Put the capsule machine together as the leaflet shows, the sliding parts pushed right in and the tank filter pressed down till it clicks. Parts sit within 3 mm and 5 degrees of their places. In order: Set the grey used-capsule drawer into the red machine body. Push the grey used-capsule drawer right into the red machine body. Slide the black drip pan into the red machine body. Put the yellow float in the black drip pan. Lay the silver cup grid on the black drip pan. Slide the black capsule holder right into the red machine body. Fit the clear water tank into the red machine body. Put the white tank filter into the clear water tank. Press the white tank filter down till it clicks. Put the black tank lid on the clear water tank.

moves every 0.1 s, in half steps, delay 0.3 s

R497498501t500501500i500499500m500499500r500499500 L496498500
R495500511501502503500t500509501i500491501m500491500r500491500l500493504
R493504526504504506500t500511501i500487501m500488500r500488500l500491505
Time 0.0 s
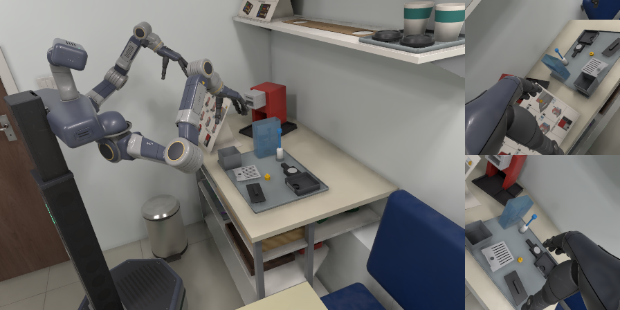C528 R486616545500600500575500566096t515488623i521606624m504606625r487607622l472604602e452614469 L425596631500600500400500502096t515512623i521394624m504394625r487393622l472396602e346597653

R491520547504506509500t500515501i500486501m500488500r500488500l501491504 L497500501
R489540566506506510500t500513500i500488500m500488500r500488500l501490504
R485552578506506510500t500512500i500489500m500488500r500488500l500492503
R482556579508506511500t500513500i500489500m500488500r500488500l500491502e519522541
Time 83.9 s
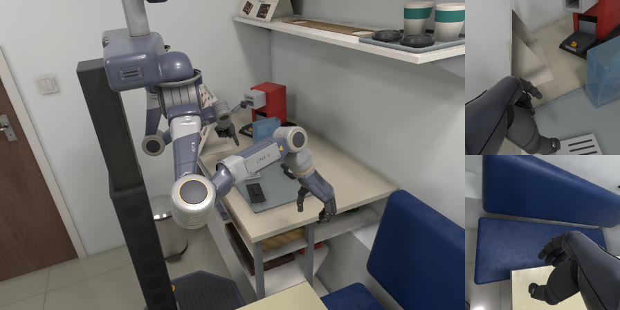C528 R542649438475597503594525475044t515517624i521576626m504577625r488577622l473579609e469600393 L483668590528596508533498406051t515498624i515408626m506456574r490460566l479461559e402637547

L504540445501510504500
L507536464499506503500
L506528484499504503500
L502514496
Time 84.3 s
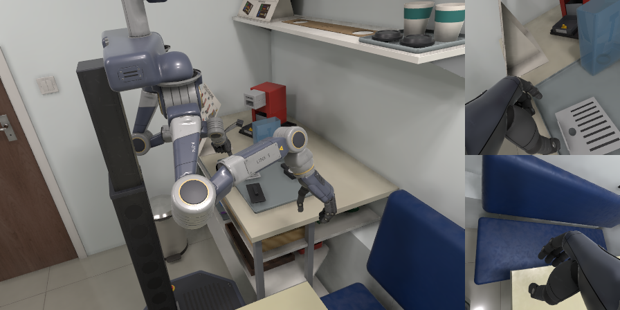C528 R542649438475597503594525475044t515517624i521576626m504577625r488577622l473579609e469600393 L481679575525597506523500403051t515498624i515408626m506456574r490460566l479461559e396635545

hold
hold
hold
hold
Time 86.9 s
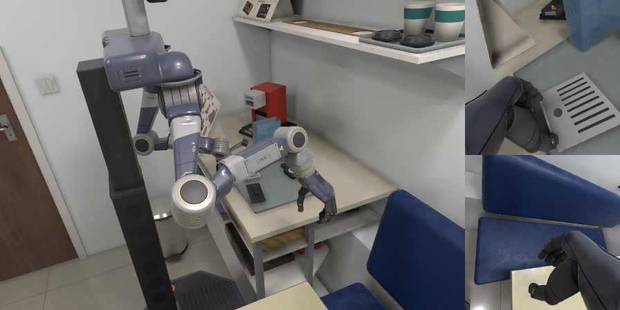C528 R542649438475597503594525475044t515517624i521576626m504577625r488577622l473579609e469600393 L484697574524597505521500402040t515490624i515414626m506456574r490460566l479461559e399637547

Lt501493500i501508500m500500499r500500499l500500499
Lt501485499i501515499m500500497r500500497l500500497
Lt501479498i501520498
Lt501480497m500500497r500500497
Lt501478496i502521497m500500497r500500497l501499498
Lm500500497l501499498
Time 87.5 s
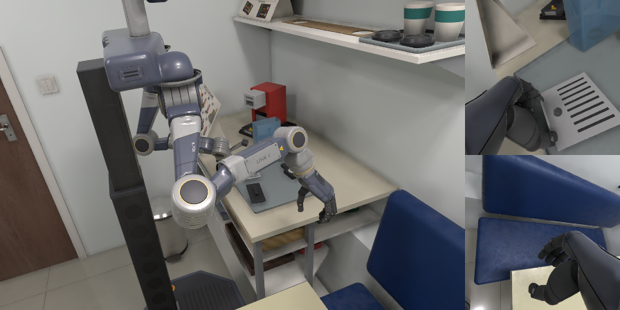C528 R542649438475597503594525475044t515517624i521576626m504577625r488577622l473579609e469600393 L484697574524597505521500402035t515487624i515417626m506456572r490460563l479461557e399637547

Lm500500497r500500497l501499498
Lt502480497m500500497r500499497l500500498
hold
L498490501m500500497r500499497l500500498
L500476500
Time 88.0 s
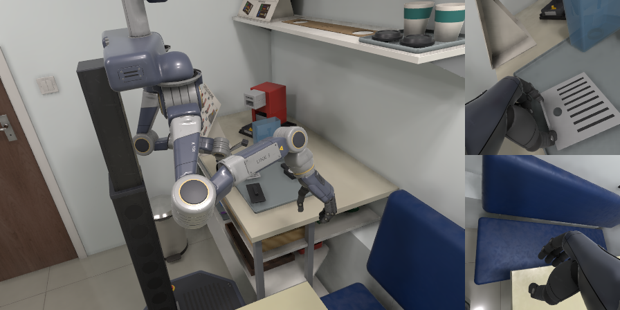C528 R542649438475597503594525475044t515517624i521576626m504577625r488577622l473579609e469600393 L484697574524597505521500402035t515486624i515417626m506456568r490460560l479460554e399637547

L497464499t501479497m500500497r500499498l500499498
L497460499
L497458502
L496456505500498500500m500499499r499498499
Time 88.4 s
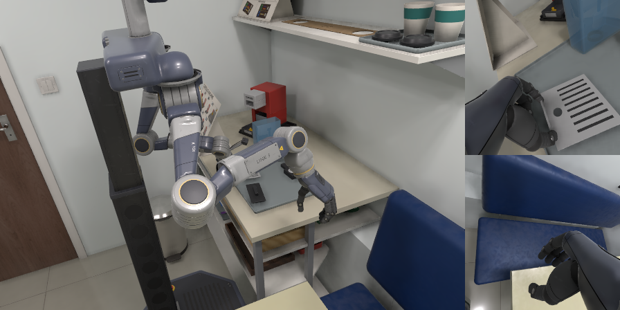C528 R542649438475597503594525475044t515517624i521576626m504577625r488577622l473579609e469600393 L484694573524597505521500402035t515487624i515417626m506456565r490459557l478460552e399637547

L496462508502496499500
L494470513501494497500
L493480512499494498500
hold
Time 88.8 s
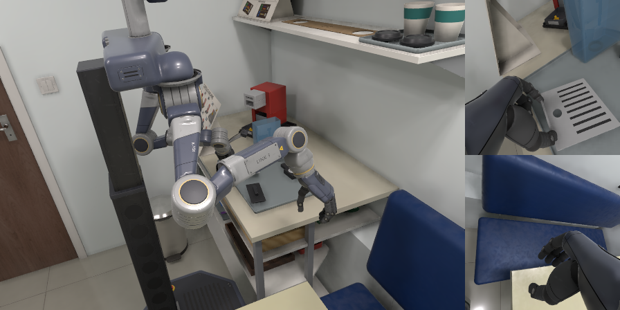C528 R542649438475597503594525475044t515517624i521576626m504577625r488577622l473579609e469600393 L484684574524597505522500403035t515487624i515418626m506456563r490457556l478459551e399636547

hold
hold
L492484520502494499500
L487470542502490499500
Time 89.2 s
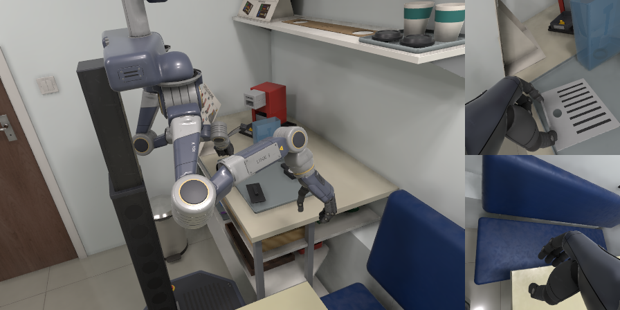C528 R542649438475597503594525475044t515517624i521576626m504577625r488577622l473579609e469600393 L483680576524597506525499403035t515487624i515418626m506455562r489457556l478459551e399636547

L483458564501484497500
L478452579502476496500
L475452589502472496500
L472456593502470496500
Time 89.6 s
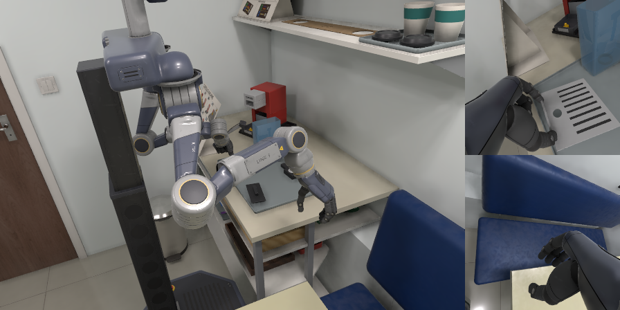C528 R542649438475597503594525475044t515517624i521576626m504577625r488577622l473579609e469600393 L481676582524597508530500405035t515487624i515418626m506455562r489457556l478459551e399636546

L471462594502468496500
L471472591502470496500
L480490583502476496500
L495506573505482497500
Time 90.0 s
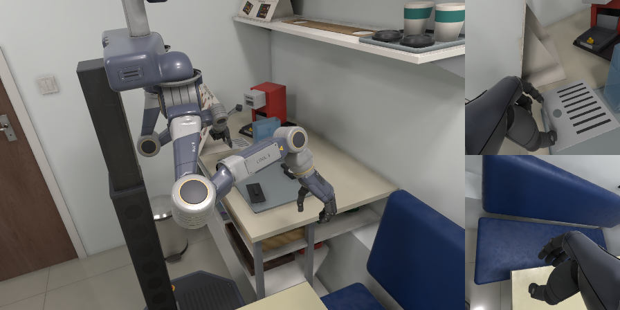C528 R542649438475597503594525475044t515517624i521576626m504577625r488577622l473579609e469600393 L477667599525596513548500412035t515487624i515418626m506455562r489457556l478459551e404638546

L522514569505490497500
L551518570504494495500
L566518571504496495500
L568516575
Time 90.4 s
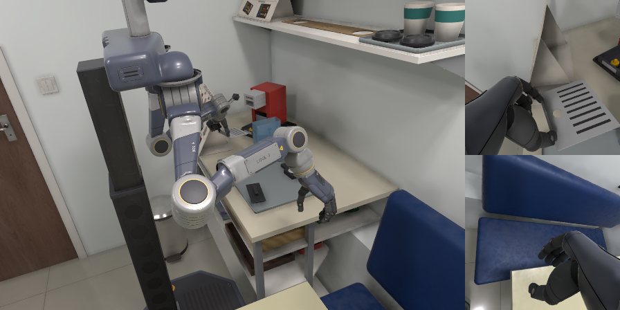C528 R542649438475597503594525475044t515517624i521576626m504577625r488577622l473579609e469601393 L474665619524595521564500423035t515487624i515418626m506455562r489457556l478459551e415641552

L562518579502498496500
L552520583504498495500
L540524589504498495500
L527528595504498495500
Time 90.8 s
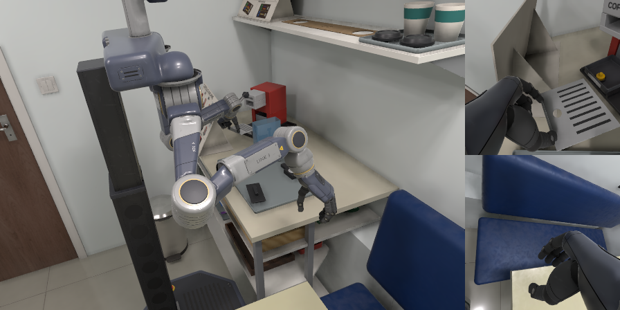C528 R543649438475597503594525475044t515517624i521576626m504577625r488577622l473579609e469600393 L489669636526594523566500425035t515487624i515418626m506455562r489457556l478459551e429640566

L516532597504498495500
L510534594504500495500e528478553
L509530585
L508524574503500498500
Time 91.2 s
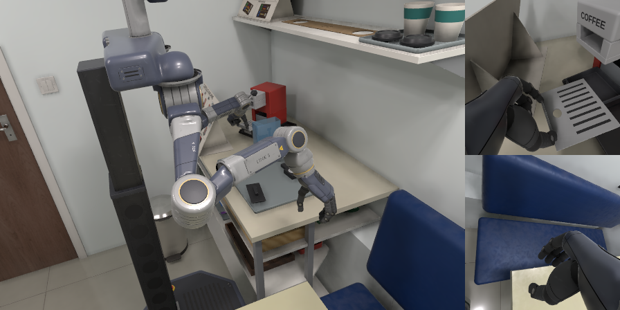C528 R542649438475597503594525475044t515517624i521576626m504577625r488577622l473579609e469600393 L497674653528593525567500426035t515487624i515418626m506455562r489457556l478459551e437638575

L511518553502500496500
L514514532502500496500
L509506513
hold
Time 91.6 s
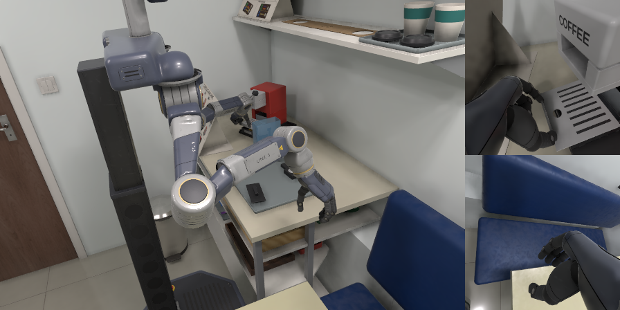C528 R542649438475597503594524475044t515517624i521576626m504577625r488577622l473579609e469600393 L501682674530591527568500426035t515487624i515418626m506455562r489457556l478459551e445631588

L499498498
L497500499
hold
hold
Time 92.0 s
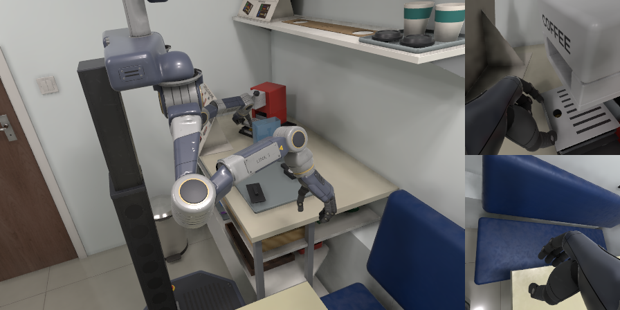C528 R542649438475597503594525475044t515517624i521576626m504577625r488577622l473579609e469600393 L503683677531591528568499426035t515487624i515418626m506455562r489457556l478459551e447630589

L497502499
L497504499502502499500
L497504499503502498500t503479497
L497504499
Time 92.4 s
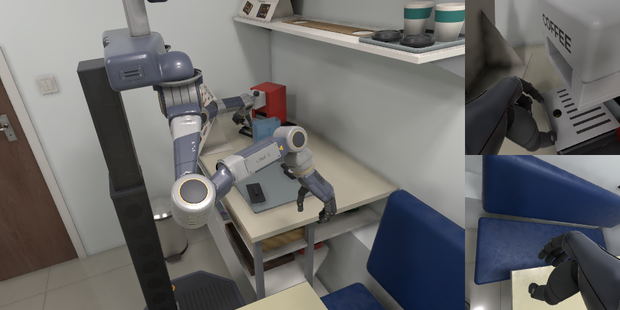C528 R542649438475597503594525475044t515517624i521576626m504577625r488577622l473579609e469600393 L502683677531591528567499426035t515487624i515418626m506455562r489457556l478459551e447630589

L497506499
L500510500
L500510500
L500510500
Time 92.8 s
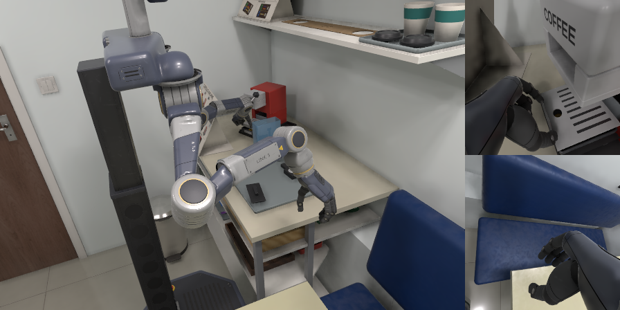C528 R542649438475597503594525475044t515517624i521576626m504577625r488577622l473579609e469600393 L502684677532590529567500426036t516487624i515418626m506455562r489457556l478459551e446630589

L498510501
L498508501
L500508500
L500510500
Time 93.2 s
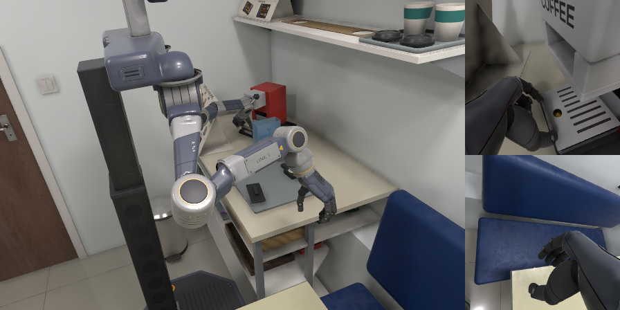C528 R542649438475597503594525475044t515517624i521576626m504577625r488577622l473579609e469600393 L503687677532590529567500426036t516487624i515418626m506455562r489457556l478459551e447630589

L497498499
hold
L498500501
hold
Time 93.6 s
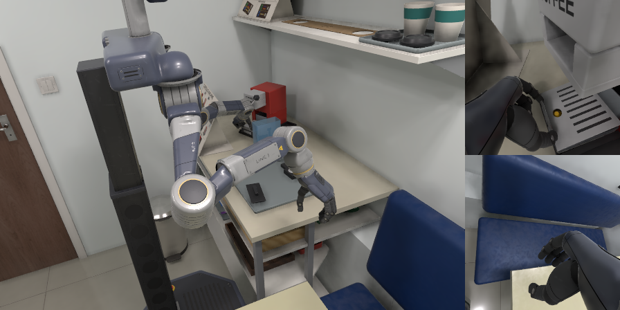C528 R542649438475597503594524475044t515517624i521576626m504577625r488577622l473579609e469600393 L503688677533590529567500425036t516487624i515418626m506455562r489457556l478459551e447629589

hold
Lt501479497
Lt500480497i501519497
Lt500490499i500509499
Lt501500500i500499500
Lt501502500i501499500
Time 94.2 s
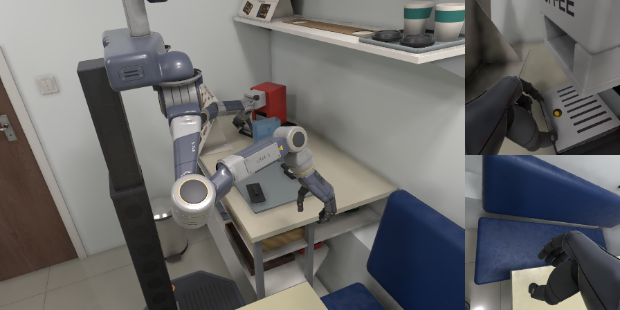C528 R542649438475597503594525475044t515517624i521576626m504577625r488577622l473579609e469600393 L503688677532590529567500426037t515488624i515416625m506455562r489457556l478459551e447629589

Lt501503500i501498500
Lt500504500i500497500
Lt500508500i500494500m500501503r500502502l500501501
Lt499508500i499496500m500501506r500501504l500501503
Lt499507500i500498500r500502507l501503504
Lt500502500m500500506l501501505
Lt500499500m500500506r500500504
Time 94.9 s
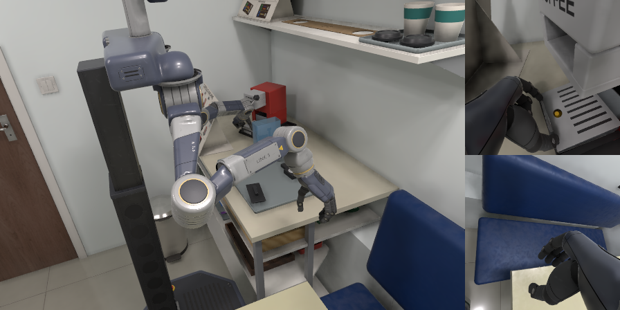C528 R542649438475597503594525475044t515517624i521576626m504577625r488577622l473579609e469600393 L503688677532590529567500426046t516494624i515411625m506456564r490458557l478459552e447629589

L494488494m500500505r500500502l501500503
L485468488t500498500r500500502
L479456483l500500502
L476454482m500500501r500500501
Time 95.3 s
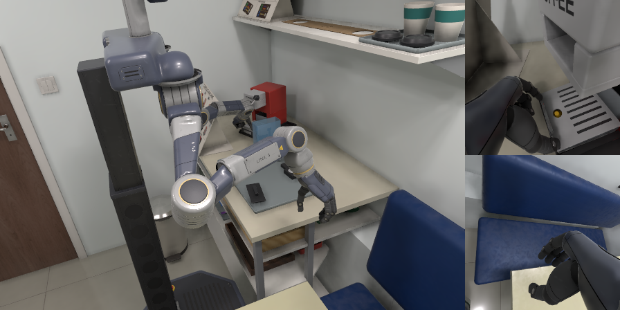C528 R542649438475597503594525475044t515517624i521576626m504577625r488577622l473579609e469600393 L502687677532590529567500426049t515497624i515410625m506456573r490459564l479461557e446630589

L481464486500502500500r500501501
L490476492501506502500
L497486495499506503500
hold
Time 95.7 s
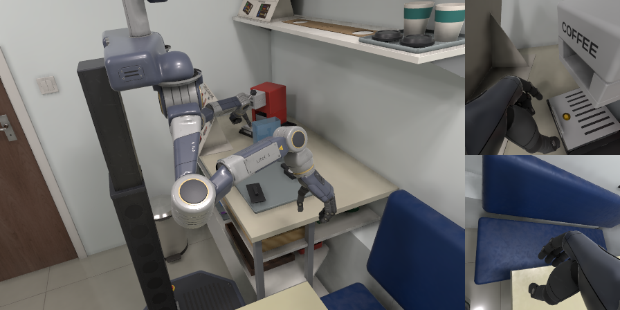C528 R542649438475597503594525475044t515517624i521576626m504577625r488577622l473579609e469600393 L499679674533590529567500425048t515496624i515410625m506456574r490459565l478461559e443633585

hold
hold
hold
hold
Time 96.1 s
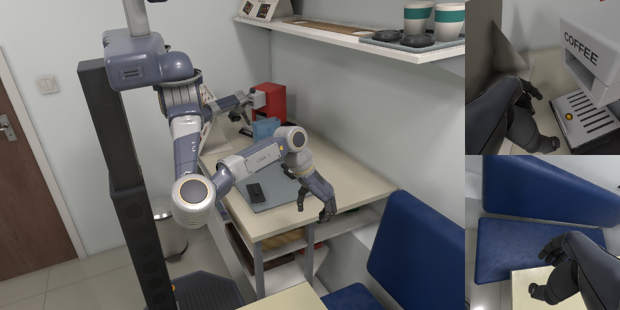C528 R542649438475597503594525475044t515517624i521576626m504577625r488577622l473579609e469600393 L498677673532591528564501423048t515496624i515410625m506456574r490460566l478461559e441634584

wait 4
Lt500502500i501497500m500500505
Lt500507500i504492500m499494525
Lt500512500i506487500m499469545
Lt500513499i506487499m501443543
Lt500509498i503494499m504445524
Li502498499m500466505
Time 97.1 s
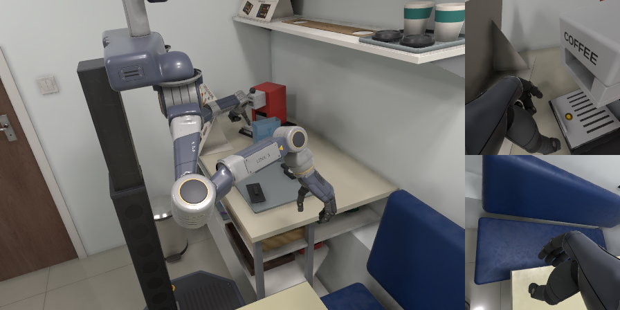C528 R542649438475597503594525475044t515517624i521576626m504577625r488577622l473579609e469600393 L498677673532591528564501423063t515503625i520401625m505451601r490460566l478461559e441634584

Lm500487499
hold
Li501497499
hold
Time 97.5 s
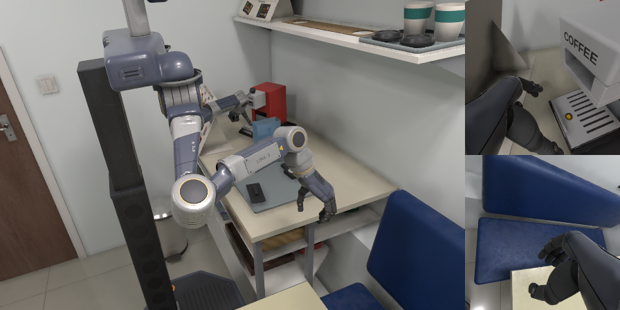C528 R542649438475597503594525475044t515517624i521576626m504577625r488577622l473579609e469600393 L498677673532591528564501423096t515512623i523396625m507396625r490460566l478461559e441634584

hold
hold
hold
hold
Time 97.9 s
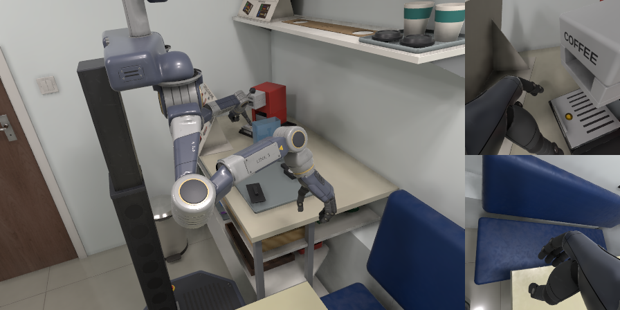C528 R542649438475597503594525475044t515517624i521576626m504577625r488577622l473579609e469600393 L498677673532591528564501423096t515512623i524396625m507394625r490460566l478461559e441634584

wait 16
L503480486501506502500t500488501i500506500m499507500
L507460471501512504500t500482501i500512500m499513500
L512444453499520506500t500484501i500512500m500512500
L519436442500526507500t500486500i500511500m500512500
L525434433502530511500t500487500i500513500m500512500
L529438428501532512500t500488500i500512500m500512500
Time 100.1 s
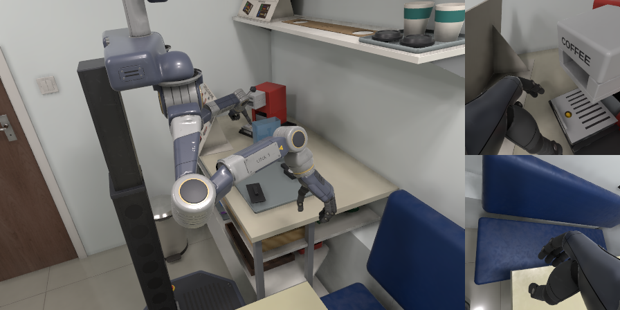C528 R542649438475597503594525475044t515517624i521576626m504577625r488577622l473579609e469600393 L499671668532591526559502419079t515499624i524406625m506403625r490460566l478461559e439635581

L531444424501532512500t500490500i500512500m500512500
L533450423501532512500t500498500i500505500m500512500
L535454422501532512500t500499500i500505500m500505500
L535462422499532510500t500498500i500503500m500504500
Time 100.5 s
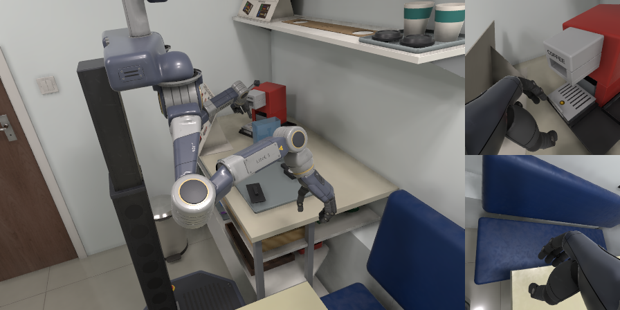C528 R542649438475597503594525475044t515517624i521576626m504577625r488577622l473579609e469600393 L504659655531593520542506409053t515485624i524419625m506416625r490460566l478461559e438637577

L534470420499534510500i500503500
L535478419501534509500t500499500i500501500e503500501
L537488418501534509500t500493499i500504499m500505499r500500499l501500499
L537494418501532509500t500498500i500501500m500501500r501500500l501500500
